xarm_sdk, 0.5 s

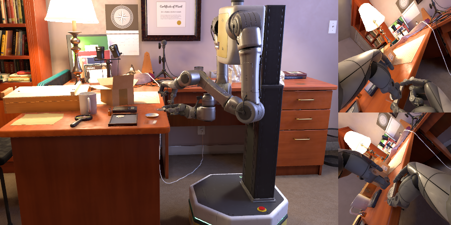R 414 -9 767, 99 11 1, 11 -99 -7, 32, tips 13 17 134, 18 83 135, 7 48 68, -11 46 60. L 414 -36 814, 29 -33 -90, -60 67 -44, 27, tips 15 -20 123, 17 -81 123, 7 -47 80, -11 -44 71. Camera 516 1695 1186, -7 -97 -25, -100 7 0
right.set_servo_cartesian([414.0, -8.8, 766.7, -85.9, -86.0, -88.0])
right.set_gripper_position(263)
right.move_thumb(13.1, 17.2, 134.0)
right.move_index(18.2, 82.6, 135.4)
right.move_middle(6.8, 48.3, 67.8)
right.move_ring(-10.9, 46.3, 60.1)
left.set_servo_cartesian([413.8, -35.5, 814.2, -154.2, -0.2, -138.2])
left.set_gripper_position(225)
left.move_thumb(14.7, -20.4, 122.6)
left.move_index(16.5, -81.1, 123.4)
left.move_middle(6.7, -47.1, 80.2)
left.move_ring(-10.9, -43.7, 71.2)

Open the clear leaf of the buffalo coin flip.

right.set_servo_cartesian([414.2, -10.6, 761.3, -94.4, -86.8, -79.6])
right.set_gripper_position(141)
right.move_thumb(15.1, 47.2, 127.0)
right.move_index(19.5, 55.4, 128.5)
right.move_middle(6.8, 48.3, 67.7)
right.move_ring(-10.8, 46.2, 60.3)
left.set_servo_cartesian([414.6, -35.6, 798.4, -154.1, -0.2, -138.2])
left.set_gripper_position(229)
left.move_thumb(14.9, -20.0, 122.6)
left.move_index(16.2, -81.3, 123.4)
left.move_middle(6.8, -47.0, 79.5)
left.move_ring(-10.9, -43.9, 71.2)
